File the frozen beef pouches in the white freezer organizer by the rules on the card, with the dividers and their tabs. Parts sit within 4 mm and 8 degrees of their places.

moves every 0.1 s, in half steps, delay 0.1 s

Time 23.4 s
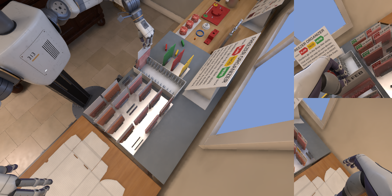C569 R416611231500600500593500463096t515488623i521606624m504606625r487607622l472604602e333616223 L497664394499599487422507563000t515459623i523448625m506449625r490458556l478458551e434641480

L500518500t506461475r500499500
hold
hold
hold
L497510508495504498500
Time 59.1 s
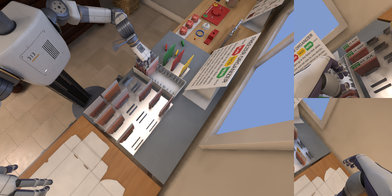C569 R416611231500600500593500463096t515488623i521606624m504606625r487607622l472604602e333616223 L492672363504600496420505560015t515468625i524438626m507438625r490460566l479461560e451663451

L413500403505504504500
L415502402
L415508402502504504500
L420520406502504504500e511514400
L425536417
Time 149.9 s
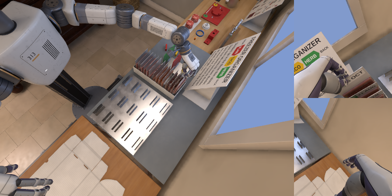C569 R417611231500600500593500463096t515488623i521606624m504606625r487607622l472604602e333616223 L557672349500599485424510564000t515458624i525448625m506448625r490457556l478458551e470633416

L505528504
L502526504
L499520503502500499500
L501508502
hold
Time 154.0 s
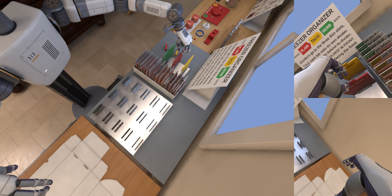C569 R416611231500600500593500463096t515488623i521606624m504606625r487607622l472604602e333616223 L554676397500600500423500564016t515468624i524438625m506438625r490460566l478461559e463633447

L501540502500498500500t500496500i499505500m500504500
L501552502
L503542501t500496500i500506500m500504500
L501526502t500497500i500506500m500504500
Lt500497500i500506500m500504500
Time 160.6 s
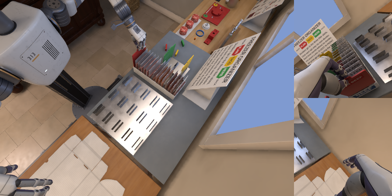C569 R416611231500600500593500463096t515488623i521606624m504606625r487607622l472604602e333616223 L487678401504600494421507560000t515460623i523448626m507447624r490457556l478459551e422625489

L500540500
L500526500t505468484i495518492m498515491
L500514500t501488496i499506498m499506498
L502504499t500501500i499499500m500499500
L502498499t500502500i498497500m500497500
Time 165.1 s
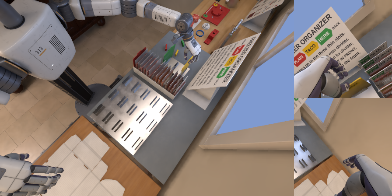C569 R424611241500600500593500463096t515488623i521606624m504606625r487607622l472604602e341616233 L566676382500600500423500564015t515468624i524438625m507438625r490460566l478461559e477632438

hold
hold
hold
hold
hold
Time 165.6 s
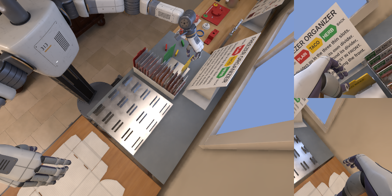C569 R427612244500600500593500463096t515488623i521606624m504606625r487607622l472604602e344616237 L568675384500600500423500564015t515468624i524438625m507438625r490460566l478461559e480632441

hold
hold
hold
hold
hold
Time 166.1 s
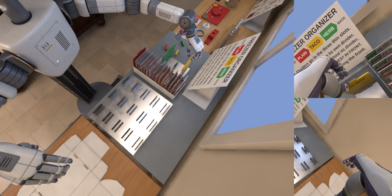C569 R428611245500600500593500463096t515488623i521606624m504606625r487607622l472604602e344616237 L569676385500600500423500563015t515468624i524438625m507438625r490460566l478461559e480632441

hold
L501520502
L500538500500502500500t500496500i500505500m500505500
L500550500
L503542501500502500500i500506500m500506500
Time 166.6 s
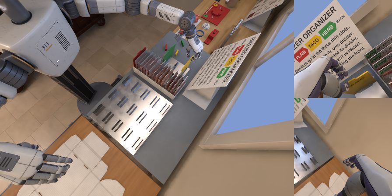C569 R428611245500600500593500463096t515488623i521606624m504606625r487607622l472604602e344616237 L569680386500600500423500564013t515467624i524439626m507440626r490460566l478461559e480633441

L501528502t500497501i500506500m500506500
Lt500497501i500506500m500506500
Lt500496500
Lt500490497i498505498m499504498
Lt503473487i496512494m498512492r500499498l500500498
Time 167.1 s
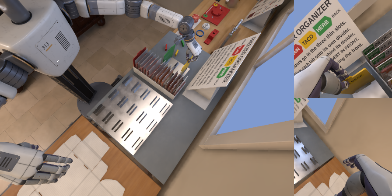C569 R428611245500600500593500463096t515488623i521606624m504606625r487607622l472604602e344616237 L570685386500600500424500564001t515464625i524447626m507448626r490460566l478461559e480636440

Lt506459476i495519489m498519487r500500497l501500497
Lt507458473i495522488m499521486r500500497
Lt507458474r500500497l501499498
Li495523488r500500497l501500498
Lt506459474r500500497l500500498
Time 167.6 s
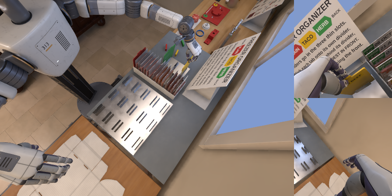C569 R428611245500600500593500463096t515488623i521606624m504606625r487607622l472604602e344616237 L570686386500600500424500564000t515460624i523448625m506448625r490460562l479460556e480636440

Lr500500497l500500498
hold
Li494522488r500499498l500499498
L500498500
hold
L499498498r499499499l500499499
hold
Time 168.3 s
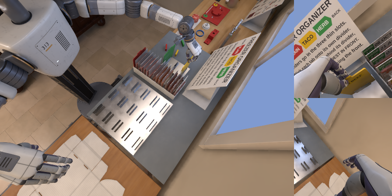C569 R428611245500600500593500463096t515488623i521606624m504606625r487607622l472604602e344616237 L570685386500600500424500564000t515461624i524448625m506448625r490459558l479459552e480636440

hold
Lr500499499l500500499
hold
L498496501
L498486501
L500466500499500498500
L501438502
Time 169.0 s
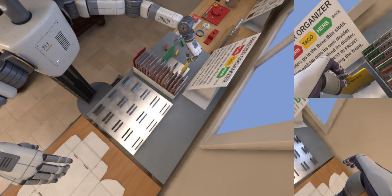C569 R428611245500600500593500463096t515488623i521606624m504606625r487607622l472604602e344616237 L569685386500600500424500565000t515461624i524448625m506448625r490458556l478458551e480636441

L499406503496500497500
L496386500495500496500e500448518
L493376499495500496500
L481380499497500495500
L466384495496500497500
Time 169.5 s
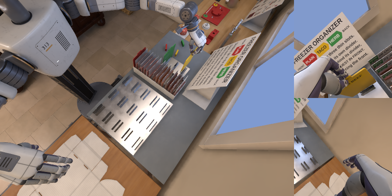C569 R428611245500600500593500463096t515488623i521606624m504606625r487607622l472604602e344616237 L569663386503600497424504564000t516460624i524448625m506448625r490458556l478458551e480627444

L443400489496500497500
L419418488496500497500
L398446486498498496500e472484576
L385472483e469490575
L380496481
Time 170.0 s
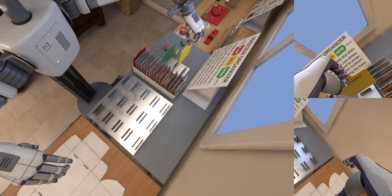C569 R428611245500600500593500463096t515488623i521606624m504606625r487607622l472604602e344616237 L555641383507600495423508564000t516460624i524448625m506448625r490458556l478458551e476619456

L379514480499500503500
L383522480
L389524481
L409520484
L435516489501498502500
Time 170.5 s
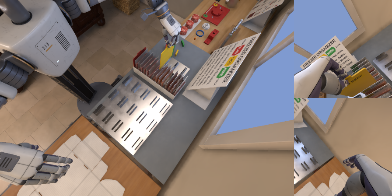C569 R428611245500600500593500463096t515488623i521606624m504606625r487607622l472604602e345616237 L527643379507600495423509563000t516460624i524448625m506448625r490458556l478458551e470620469

L463510494
L485504497
hold
hold
hold
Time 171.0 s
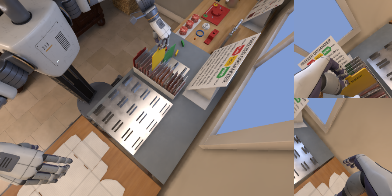C569 R428611245500600500593500463096t515488623i521606624m504606625r487607622l472604602e344616237 L518645377507600495422508562000t516460624i524448625m506448625r490458556l478458551e469621471

L502516499501504502500e500500500
L504538498504506503500e500502500
L502570499505504504500e499516503
L502592499
L500596500
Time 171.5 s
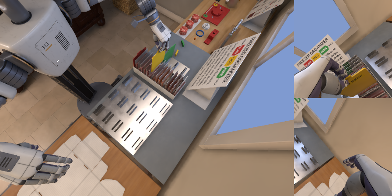C569 R428611245500600500593500463096t515488623i521606624m504606625r487607622l472604602e344616237 L518652377505600497424506564000t516460624i524448625m506448625r490458556l478458551e469622471

L500584500
L498558501
L498538501
L500518500
hold
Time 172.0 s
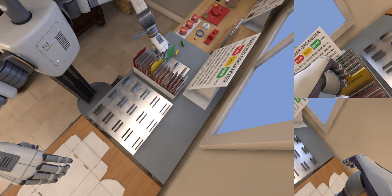C569 R428611245500600500593500463096t515488623i521606624m504606625r487607622l472604602e344616237 L518669377504600497424505564000t516460624i524448625m506448625r490458556l478458551e468629472

hold
L500498500
hold
Lt505459475r500499500
L500502500
L500508500
L500516500
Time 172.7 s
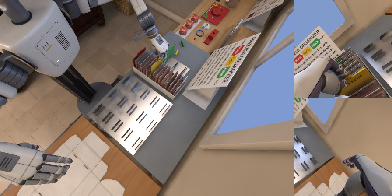C569 R428611245500600500593500463096t515488623i521606624m504606625r487607622l472604602e344616237 L518670377504600497424505564000t515460624i524448625m506448625r490457556l478458551e468629472

L500514500
L500508500
hold
hold
hold
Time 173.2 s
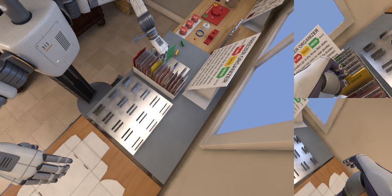C569 R428611245500600500593500463096t515488623i521606624m504606625r487607622l472604602e344616237 L518673377504600497424505564000t515460624i524448625m506448625r490457556l478458551e468630472

L498524501
L500548500
L500562500
L500552500
L500540500e497508504
L500528500t503468484i495517492m498516491
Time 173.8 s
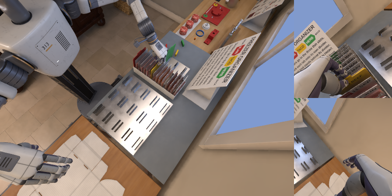C569 R428611245500600500593500463096t515488623i521606624m504606625r487607622l472604602e344616237 L518682377504600497424505564000t515460624i524448625m506448625r490457556l478458551e467634472

Lt501488496i498506498m499506497
Lt500501500i499499500m500499500
Lt500503500i499497500m500497500
L502500499t500504499i500495499m500495499
Lt500507499i501491499m500491499r500502503l500501504
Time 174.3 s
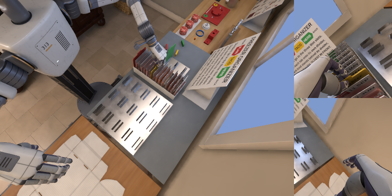C569 R428611245500600500593500463096t515488623i521606624m504606625r487607622l472604602e344616237 L518686377504600497424505564002t516463624i524446626m507446626r490457556l478458551e468634472

Lt499505500i500493500m500493500r500501503l500501503
Lt500502501r500502506l501502506
Lr500500504l501500503
L500490500r500500504l500500503
L500474500r500500502l500500502
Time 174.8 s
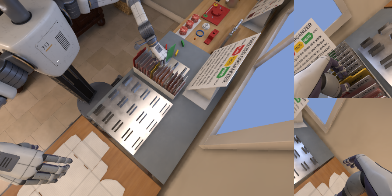C569 R428611245500600500593500463096t515488623i521606624m504606625r487607622l472604602e344616237 L518686377504600497424505564016t515469624i524438625m506438625r490459562l478460557e468634472

L505454509r500500502
L516436526
L535440550501500502500r500501501l501500501
L552462574503498505500r500501501
L561492588504498507500r500501501
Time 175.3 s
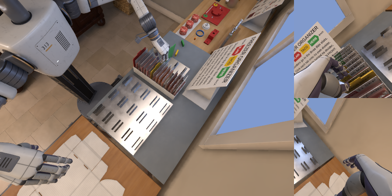C569 R428611245500600500593500463096t515488623i521606624m504606625r487607622l472604602e344616237 L521675381504600497424505564015t515468625i524438625m506438625r490459565l478460559e466631474

L564504593
L562508589504500503500e482494523
L556510581e488496515
L546510566e490498512
L531512547e493502508
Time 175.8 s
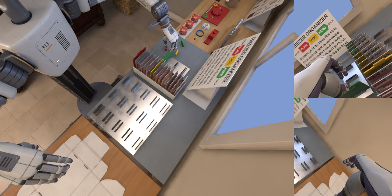C569 R428611245500600500593500463096t515488623i521606624m504606625r487607622l472604602e344616237 L535675402501600500423501564015t515468625i524438625m506438625r490460566l479460559e462629480

L518506527500500500500
L508502511
hold
hold
hold
L501522502
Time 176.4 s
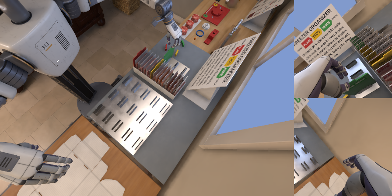C569 R428611245500600500593500463096t515488623i521606624m504606625r487607622l472604602e344616237 L540676409500600500423500564015t515468625i524438625m506438625r490460566l479460559e461629481

L501542502t500495500i500504500m500505500
L502552504
L504542503t499495500i500505500m500505500
L501526502t499495500i500505500m500505500
L500510500t500495500i500505500m500505500
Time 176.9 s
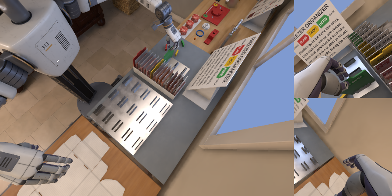C569 R428611245500600500593500463096t515488623i521606624m504606625r487607622l472604602e344616237 L540684409500600500423500564006t515464625i524442625m506443625r490460566l479460559e461632481

Lt500495500i499505500m500505500
Lt501491497i499504499m499504498
Lt503473488i497511495m499512493r500500498l500500498
Lt506459476i495519490m498519488r500500497
Lt507457472i494522488m497521486r500500497l500500497
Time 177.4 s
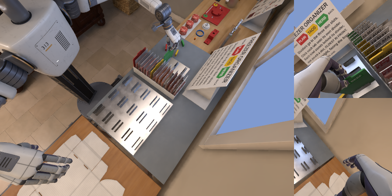C569 R428611245500600500593500463096t515488623i521606624m504606625r487607622l472604602e344616237 L540685409500600500423500564000t515460625i524446626m507446625r490460565l479460559e461632481

Lt507456472i494522488m497522486r500500497
Lt507457472r500500497l501499498
Lr500500497l501499498
Lr500500497l500499498
hold
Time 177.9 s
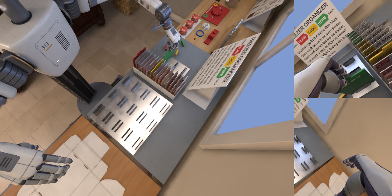C569 R428611245500600500593500463096t515488623i521606624m504606625r487607622l472604602e344616237 L540685409501600500423501564000t515459624i524447625m506447625r490460560l479460555e461632481

L500498500r500499498l500500498
L500486500
L500468500r500499498l500499498
L500438500499500498500
L498408501496500497500
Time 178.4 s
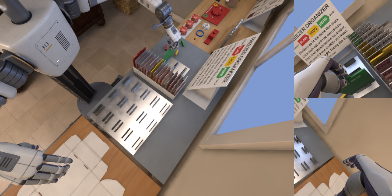C569 R428611245500600500593500463096t515488623i521606624m504606625r487607622l472604602e344616237 L540682409501600500423501564000t514459624i524447625m506446625r490459557l478459552e461632481

L498386501495500496500r499498499
L498378501495500496500e498464505
L498376496495500496500
L499380489495500496500
L499398462497500495500
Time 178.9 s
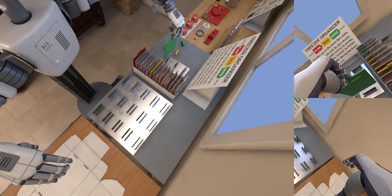C569 R428611245500600500593500463096t515488623i521606624m504606625r487607622l472604602e344616237 L540655409504600496423506564000t514459624i524447625m506446625r490457556l478458551e461625482

L497426429498500496500
L495460399499500498500
L495488383e545486434
L495506378e543490430
L495512378e542492424
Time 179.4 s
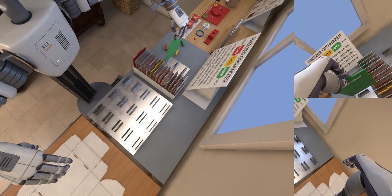C569 R428611245500600500593500463096t515488623i521606624m504606625r487607622l472604602e344616237 L539642389506600495423508563000t514459624i524447625m506446625r490457556l478458551e468620472

L495512383499498498500t507458473i494522488m498523485e538492422
L495512390
L495508408
L497504434
L499504462
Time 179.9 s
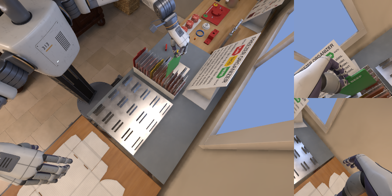C569 R428611245500600500593500463096t515488623i521606624m504606625r487607622l472604602e345616237 L538645363507600495423509563000t514459624i524447625m506446625r490457556l478458551e477619454

hold
hold
hold
hold
L499516498502496504500
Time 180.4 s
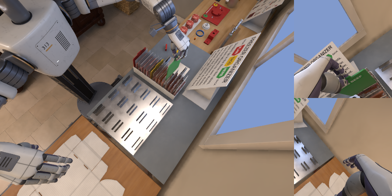C569 R428611245500600500593500463096t515488623i521606624m504606625r487607622l472604602e344616237 L538646361507600495423509563000t514459624i524447625m506446625r490457556l478458551e478619450

L497536499503494505500
L497568499503494505500
L500590500e499532507
L500596500
L500584500
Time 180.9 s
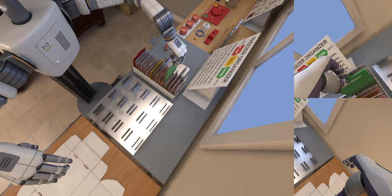C569 R428611245500600500593500463096t515488623i521606624m504606625r487607622l472604602e344616237 L538659360504600496420506560000t514459624i524447625m506446625r490457556l478458551e478623450

L500558500
L500536500
L500516500
hold
hold
